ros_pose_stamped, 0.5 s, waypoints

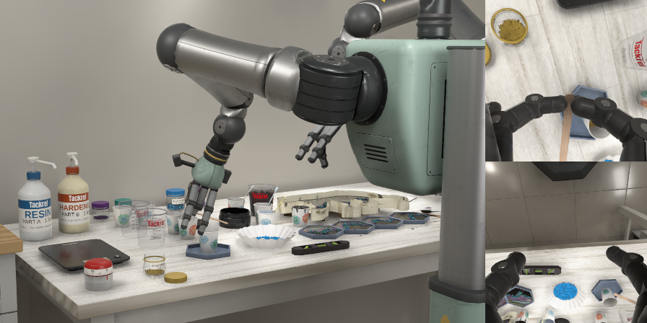R 335 -19 283, 0 0 -100, 0 100 0, 84, tips 0 -52 145, 23 102 129, 0 50 147, -23 102 129. L 631 211 132, 35 27 -90, 90 -35 25, 3, tips 0 14 129, 23 -87 141, 0 -7 131, -23 -78 145. Camera -1008 1079 548, 84 -52 -16, -53 -85 1
right_pose: {position: {x: 0.3346, y: -0.0190, z: 0.2833}, orientation: {x: 0.000, y: -1.000, z: 0.001, w: 0.001}}
right_gripper: {position: 0.0843}
right_thumb: {thumb_x: 0.0000, thumb_y: -0.0523, thumb_z: 0.1448}
right_index: {index_x: 0.0230, index_y: 0.1022, index_z: 0.1292}
right_middle: {middle_x: 0.0000, middle_y: 0.0497, middle_z: 0.1466}
right_ring: {ring_x: -0.0230, ring_y: 0.1022, ring_z: 0.1292}
left_pose: {position: {x: 0.6306, y: 0.2113, z: 0.1322}, orientation: {x: -0.788, y: -0.571, z: -0.228, w: 0.005}}
left_gripper: {position: 0.0027}
left_thumb: {thumb_x: 0.0000, thumb_y: 0.0138, thumb_z: 0.1293}
left_index: {index_x: 0.0230, index_y: -0.0869, index_z: 0.1413}
left_middle: {middle_x: 0.0000, middle_y: -0.0066, middle_z: 0.1307}
left_ring: {ring_x: -0.0230, ring_y: -0.0784, ring_z: 0.1451}

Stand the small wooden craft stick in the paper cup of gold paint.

right_pose: {position: {x: 0.3347, y: -0.0192, z: 0.2833}, orientation: {x: 0.000, y: -1.000, z: 0.000, w: 0.000}}
right_gripper: {position: 0.0844}
right_thumb: {thumb_x: 0.0000, thumb_y: -0.0519, thumb_z: 0.1448}
right_index: {index_x: 0.0230, index_y: 0.1034, index_z: 0.1292}
right_middle: {middle_x: 0.0000, middle_y: 0.0501, middle_z: 0.1465}
right_ring: {ring_x: -0.0230, ring_y: 0.1034, ring_z: 0.1292}
left_pose: {position: {x: 0.6754, y: 0.1917, z: 0.1593}, orientation: {x: -0.801, y: -0.464, z: -0.380, w: -0.001}}
left_gripper: {position: 0.0000}
left_thumb: {thumb_x: 0.0000, thumb_y: 0.0079, thumb_z: 0.1260}
left_index: {index_x: 0.0230, index_y: -0.0868, index_z: 0.1414}
left_middle: {middle_x: 0.0000, middle_y: 0.0004, middle_z: 0.1267}
left_ring: {ring_x: -0.0230, ring_y: -0.0781, ring_z: 0.1453}
